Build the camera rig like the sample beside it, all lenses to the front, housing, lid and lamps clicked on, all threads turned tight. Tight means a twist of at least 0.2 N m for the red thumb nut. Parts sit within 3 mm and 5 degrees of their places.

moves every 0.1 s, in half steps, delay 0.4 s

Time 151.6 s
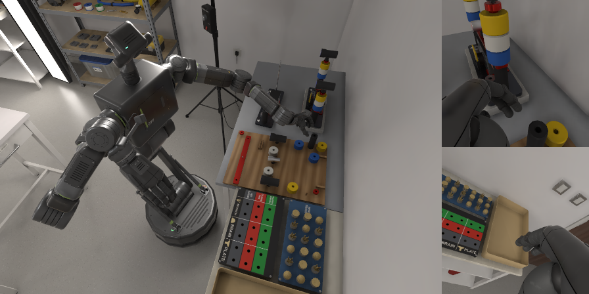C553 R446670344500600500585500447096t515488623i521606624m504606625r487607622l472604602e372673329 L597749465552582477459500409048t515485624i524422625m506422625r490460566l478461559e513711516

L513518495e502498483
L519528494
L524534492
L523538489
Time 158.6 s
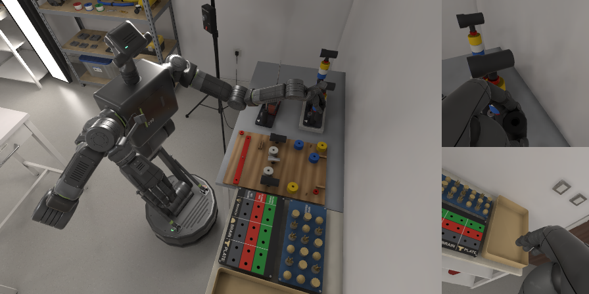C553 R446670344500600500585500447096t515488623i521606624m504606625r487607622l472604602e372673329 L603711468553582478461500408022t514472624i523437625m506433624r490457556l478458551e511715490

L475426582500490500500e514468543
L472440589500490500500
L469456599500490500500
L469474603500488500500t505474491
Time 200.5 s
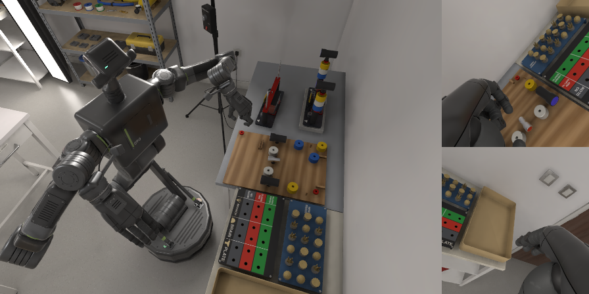C553 R437670317500600500585500447096t515488623i521606624m504606625r487607622l472604602e363673303 L510703437501600499418501558023t516479606i516426608m507457574r490460566l479461560e496688524

Lt503513515i501484516m498492528
Lt501524517i503475515m499465546
Lt498527510i504476507m500442541
Lt498518502i506487500m501453520
Lt498509499i505495499m502472503
Lt499504499m501488500
Lm501493500
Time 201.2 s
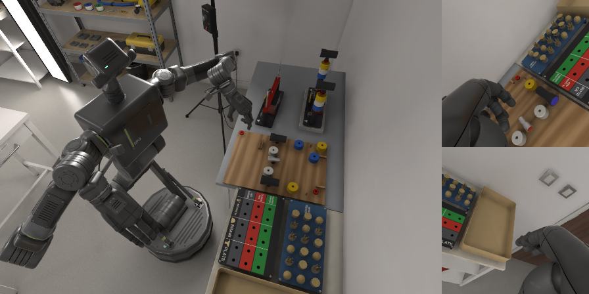C553 R437670317500600500585500447096t515488623i521606624m504606625r487607622l472604602e363673303 L510703437501600499418501558063t518498624i518403625m504437615r490460566l479461560e496688524

Lm500497500
L499492502
L499474502
L506460501500498500500
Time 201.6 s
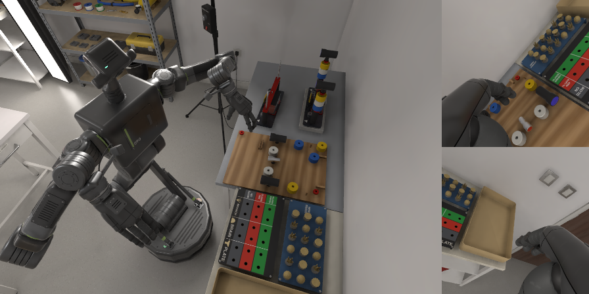C553 R437670317500600500585500447096t515488623i521606624m504606625r487607622l472604602e363673303 L510703437501600499418501558096t515512623i524394624m506395626r490460566l479461560e496688524

L519468503497490501500
L533488505494482504500
L551514510491472505500
L564534514490466506500t500496501i500508501m500504500
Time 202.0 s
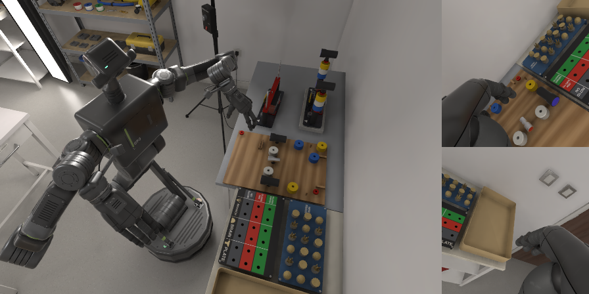C553 R437670317500600500585500447096t515488623i521606624m504606625r487607622l472604602e363673303 L510700437501600499418501558096t515512623i524394624m506394625r490460566l479461560e497688523

L569546514488462507500t500491501i500513501m500509500
L569548514487462505500t500489501i500514501m500512500
L570552512486462502500t500487500i500511500m500512500e488510516
L568550511486464502500t500489500i500505500m500511500
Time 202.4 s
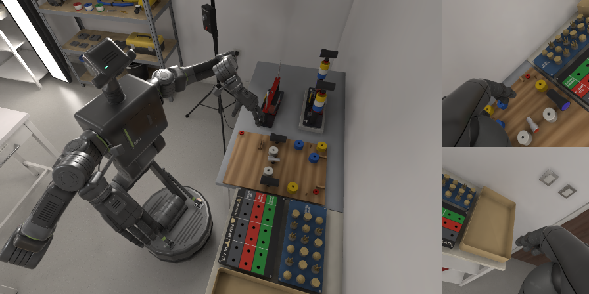C553 R437670317500600500585500447096t515488623i521606624m504606625r487607622l472604602e363673303 L519700438498600494410501544096t515512623i524395624m506394625r490460566l479461560e497687523

L567550513486462502500t500495500i500503500m500505500
L567550513484462501500t500497500m500501500
L567548513485462499500t500492500i500505500m500502500r500500499l500499499
L565548512486462497500t500499500i500501500m500501500r500500501
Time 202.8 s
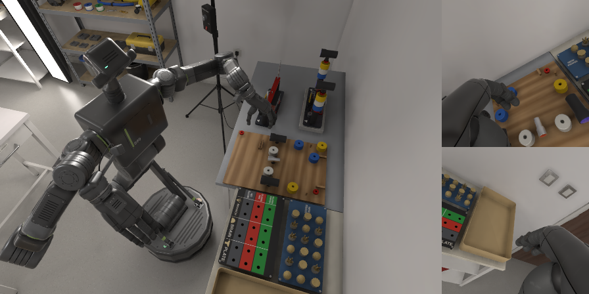C553 R437670317500600500585500447096t515488623i521606624m504606625r487607622l472604602e363673303 L533710441498599484402501519072t515498624i524412625m506408625r490460566l479461560e495690526

L565550512486464497500t500501500m500502500r500500501
L565550512487464496500l500500501
L565550512487462496500
L564550511487462494500
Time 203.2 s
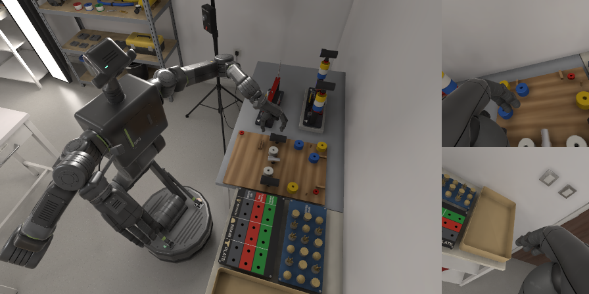C553 R437670317500600500585500447096t515488623i521606624m504606625r487607622l472604602e363673303 L548721443503596473400500491061t515490624i524415625m506412625r490460566l479461559e494694526

L564550511487462494500r500500499
L564550511487462494500
L564548510487464491500
L564548510487464489500
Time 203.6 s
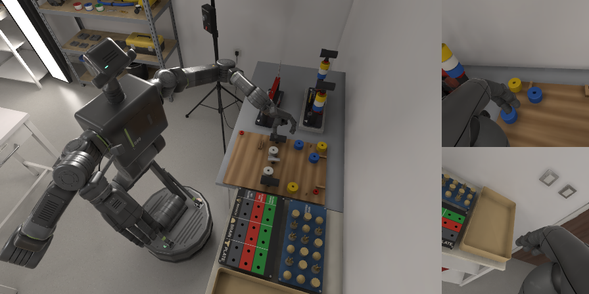C553 R437670317500600500585500447096t515488623i521606624m504606625r487607622l472604602e363673303 L563732445513593465407500465064t515493624i524414625m506414625r490460567l478461560e495699523

L564550510489462490500e512528453
L564552507489462490500e514528444
L563554504492466489500e513530437
L557554497494472490500e510530434
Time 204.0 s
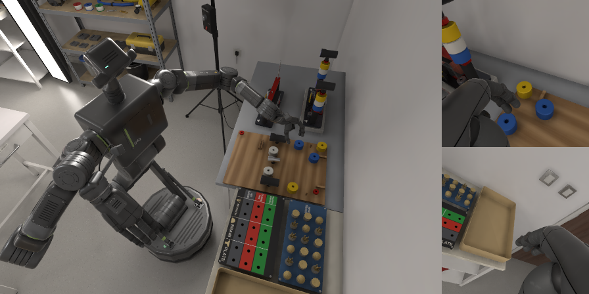C553 R437670317500600500585500447096t515488623i521606624m504606625r487607622l472604602e363673303 L577743447527589462419500441064t515493624i524414625m506414625r490460566l478461560e497706516

L546552489496482494500e510522436
L532544485
L516522490
L503504499
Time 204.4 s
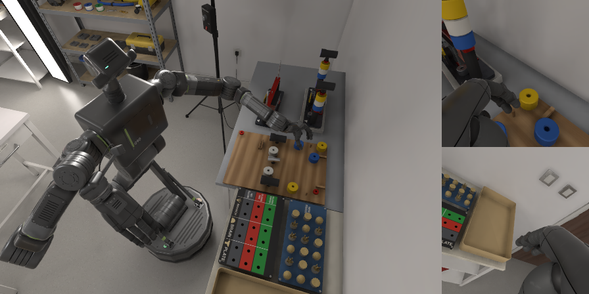C553 R437670317500600500585500447096t515488623i521606624m504606625r487607622l472604602e363673303 L591754449542584465437500423064t515493624i524414625m506414625r490460566l478461560e500712505

hold
hold
hold
L504508496
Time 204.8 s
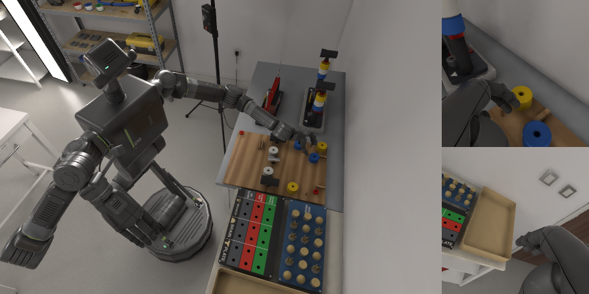C553 R437670317500600500585500447096t515488623i521606624m504606625r487607622l472604602e363673303 L598762446545583467441500419064t515493624i524414625m506414625r490460566l478461560e501716494

L510520489498500499500
L514530485
L518534487499500497500
L518534487
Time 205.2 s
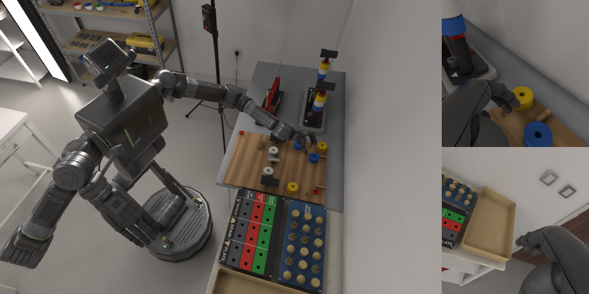C553 R437670317500600500585500447096t515488623i521606624m504606625r487607622l472604602e363673303 L598762447546582467441500419064t515493624i524414625m506414625r490460566l478461560e501716494

L516532486
L512524488
L508516493
L503508499
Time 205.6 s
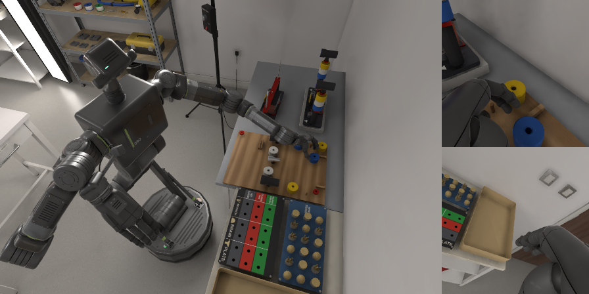C553 R437670317500600500585500447096t515488623i521606624m504606625r487607622l472604602e363673303 L601769444546582466441500419064t515493624i524414625m506414625r490460566l478461560e501718488

hold
L499498502
hold
hold
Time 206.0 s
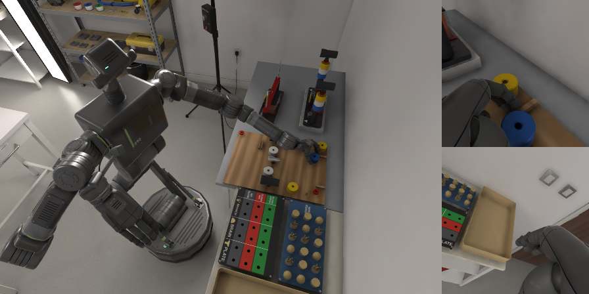C553 R437670317500600500585500447096t515488623i521606624m504606625r487607622l472604602e363673303 L604774441546582466441500419064t515493624i524414625m506414625r490460566l478461560e502719480

Lt500497500i500502500m500503500
Lt500495500i500505500m500505500
L499498502t500495500m500505500
Lt500495500i500505500m500505500
Lt500496500i500505500m500505500
Lt500496500i500505500m500505500
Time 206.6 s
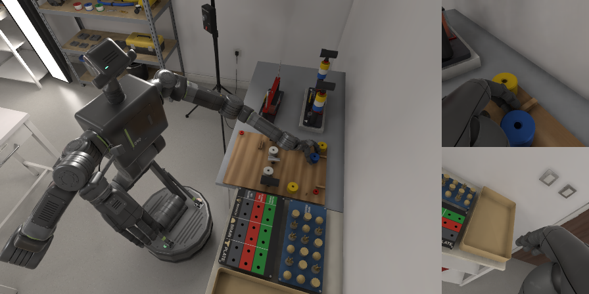C553 R437670317500600500585500447096t515488623i521606624m504606625r487607622l472604602e363673303 L604775441547582466441500419061t515492624i524415625m506415625r490460566l478461560e502719479

Lt500496500i500505500m500505500
Lt500496500i500505500m500505500
Lt500496500i500505500m500505500
Lt500501500i500506500m500502500
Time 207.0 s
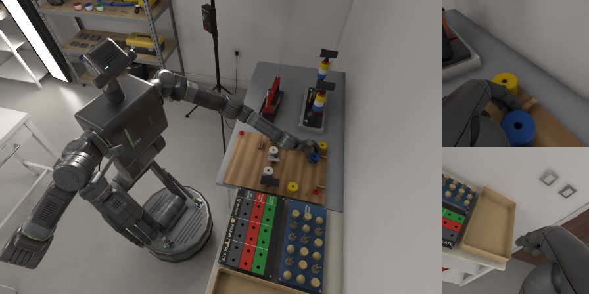C553 R437670317500600500585500447096t515488623i521606624m504606625r487607622l472604602e363673303 L604775441547582466441500419049t515486624i524422626m506422625r490460566l478461560e502719479

Lt500491499i500504499m500504499l500500499
Lt501480496i499507498m500507497r500500497l501500497
Lt502471493i499510497m500511496
Lt502474493i499511497r500500497l501500497
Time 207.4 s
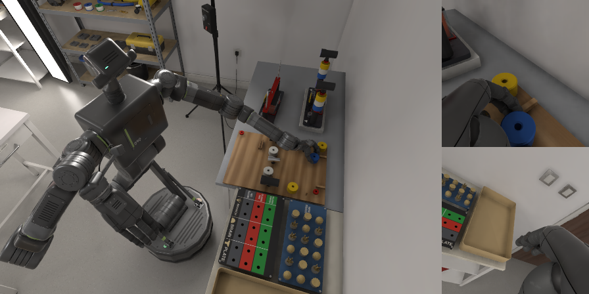C553 R437670317500600500585500447096t515488623i521606624m504606625r487607622l472604602e363673303 L604775441547582466441500419042t515484625i524427626m506427626r490460566l478461560e502719479

Lt502474493i498513497m500513496r500500497l501500498
Lm500514496l500500498
Lr500500497l500500498
hold
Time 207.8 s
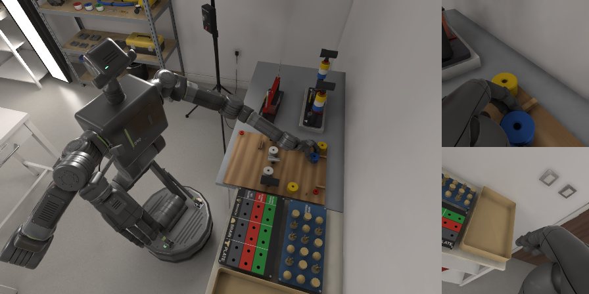C553 R437670317500600500585500447096t515488623i521606624m504606625r487607622l472604602e363673303 L604775441547582466441500419038t516481624i524428625m506427625r490460563l479460557e502719479

Lr500499497l500499498
hold
L499494502r500499498l500499498
L497474501
L496452504500502500500
L488436519500510500500t501474493r499499499l500499499
L478428531498520499500e499478597
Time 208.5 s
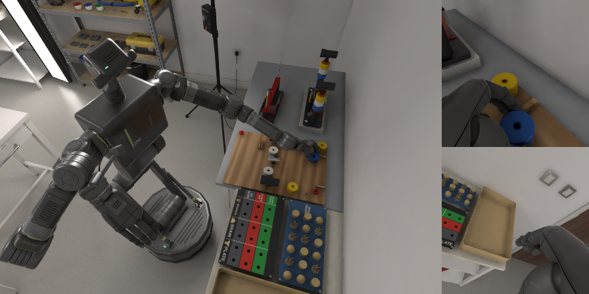C553 R437670317500600500585500447096t515488623i521606624m504606625r487607622l472604602e363673303 L604775441547582466441500419038t516481624i524428625m506427625r490460558l478460553e502719479

L466428546500528500500
L460434554499534502500r500498499
L458436557499538502500
L457440555500540500500
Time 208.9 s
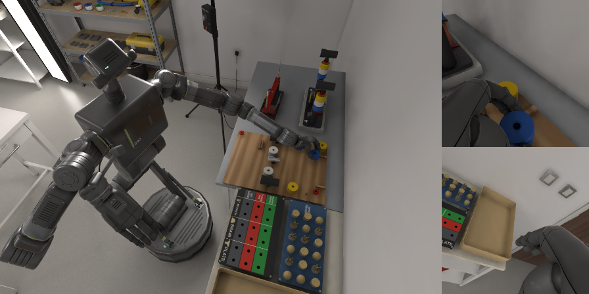C553 R437670317500600500585500447096t515488623i521606624m504606625r487607622l472604602e363673303 L603767442546582465439500421038t516481624i524428625m506427625r490459557l478459552e502717485

L457438555500540500500
L457438555498540499500
L457438555498540499500
L457438555500540500500
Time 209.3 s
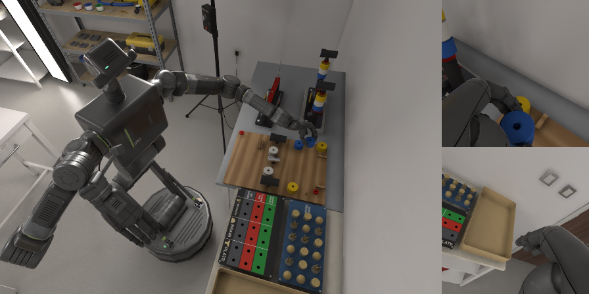C553 R437670317500600500585500447096t515488623i521606624m504606625r487607622l472604602e363673303 L596753452536582455423500437038t516481624i524428625m506427625r490457556l478458551e499711510

L457440555499540502500
L457442555499540502500
L456446557500540500500
L456450557500540500500
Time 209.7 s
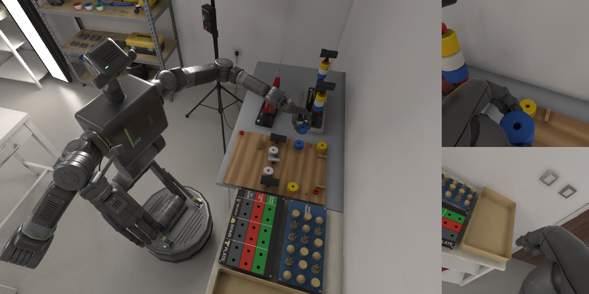C553 R437670317500600500585500447096t515488623i521606624m504606625r487607622l472604602e363673303 L586741463523582447408500461038t516481624i524428625m506427625r490457556l478458551e491700529

L456452557500542500500
L456454557499542502500
L455456556499542502500
L456458554500542500500
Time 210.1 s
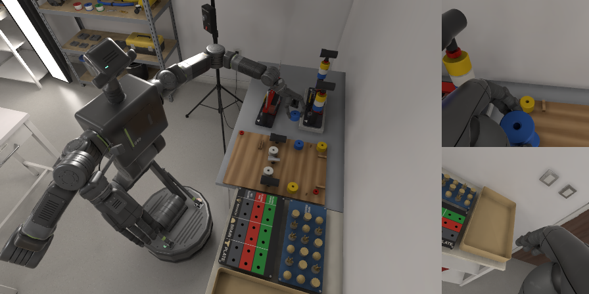C553 R437670317500600500585500447096t515488623i521606624m504606625r487607622l472604602e363673303 L577729474507582443401500488038t516481624i524428625m506427625r490457556l478458551e482688540

L454460553498544499500
L454460553498544499500
L453460555500544500500
L454462553500542500500
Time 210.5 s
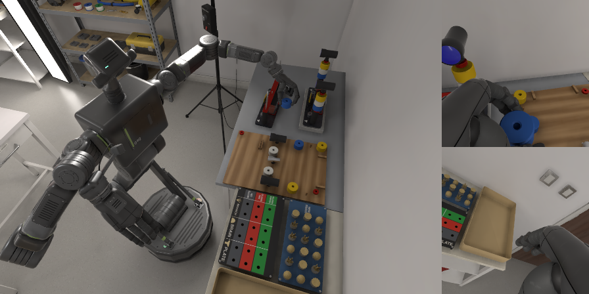C553 R437670318500600500585500447096t515488623i521606624m504606625r487607622l472604602e363673303 L567720487490582443401499517038t516481624i524428625m506427625r490457556l478458551e475680546

L459470547499538502500
L464482540499532502500t500474494
L476506526502522501500
L488524512502512501500
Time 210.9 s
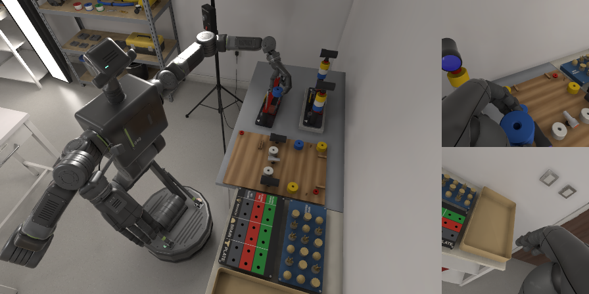C553 R437670318500600500585500447096t515488623i521606624m504606625r487607622l472604602e363673303 L557712499474582449411500546038t516481624i524428625m506427625r490457556l478458551e473678547

L495524502502506501500
hold
hold
hold
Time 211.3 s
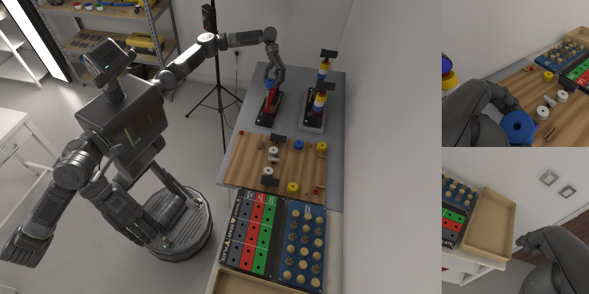C553 R437670318500600500585500447096t515488623i521606624m504606625r487607622l472604602e363673303 L550709508463581455424501565038t515481624i524428625m506428625r490457556l478458551e474679547

hold
hold
L499496497
L498496495
hold
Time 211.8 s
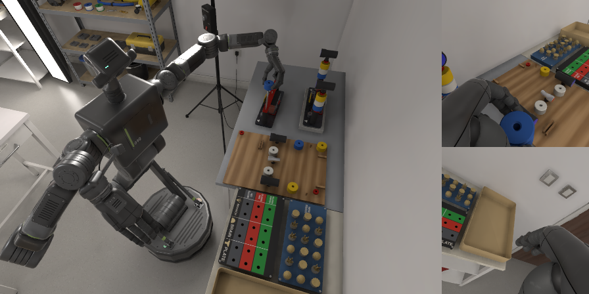C553 R437670318500600500585500447096t515488623i521606624m504606625r487607622l472604602e363673303 L549712508461582457426500567038t515481625i524429625m506428625r490457556l478458551e475680546

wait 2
L497500496504500497500
L495504493509500495500
L495508493509500495500
L496512494506500496500
L497512496t502473493i499512498
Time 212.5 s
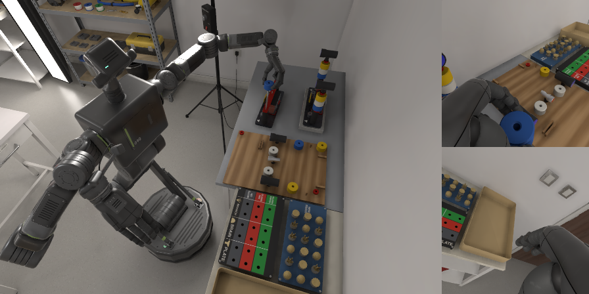C553 R437670318500600500585500447096t515488623i521606624m504606625r487607622l472604602e363673303 L549712508461582457426500567038t515481625i524429625m506428625r490457556l478458551e475679546

L499512497
L498514499
L499514497
L499508497502500501500
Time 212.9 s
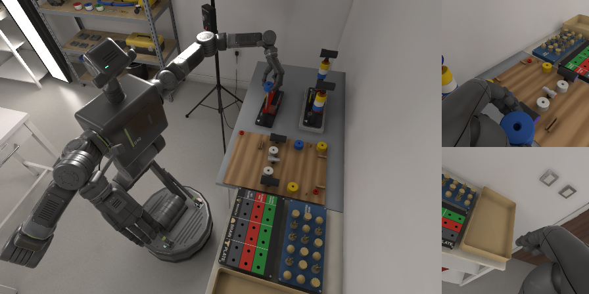C553 R437670318500600500585500447096t515488623i521606624m504606625r487607622l472604602e363673303 L548714507464585461426499567038t515481625i524429625m506428625r490457556l478458551e473678547

hold
hold
hold
L500512500
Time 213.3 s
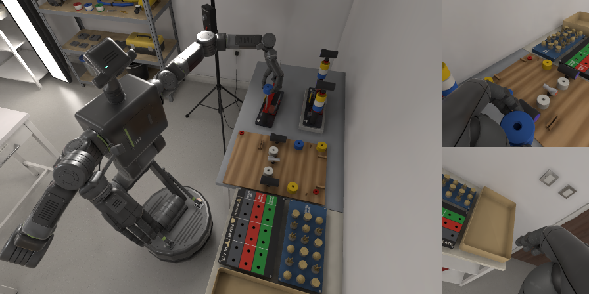C553 R437670318500600500585500447096t515488623i521606624m504606625r487607622l472604602e363673303 L548717507464585461426499567038t515481624i524429626m506428625r490457556l478458551e473677548

L500526500
L498534499
L498530499
L498518499
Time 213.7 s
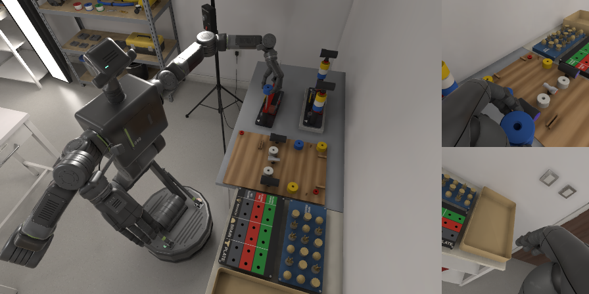C553 R437670318500600500585500447096t515488623i521606624m504606625r487607622l472604602e363673303 L548718507464585462426498567038t515481624i524429626m506428625r490457556l478458551e473678547

hold
hold
hold
L498500499
